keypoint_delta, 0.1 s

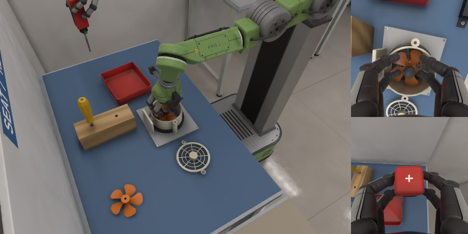R -332 451 813, -59 71 -38, -55 0 84, 35, tips 18 -26 146, 18 25 146, -18 25 146, -18 -26 146. L -38 682 579, -13 98 16, 79 0 61, 36, tips 18 26 146, 18 -27 147, -18 -26 146, -18 26 146. Base. Camera 747, 0 79 62, 100 -1 0

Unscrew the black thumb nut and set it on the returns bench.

R500499500493500513509500488t500530486i501458478m501459479r501542479 L496500498529499485516499537t500500501i500501500m500500500r500500500 B500500500
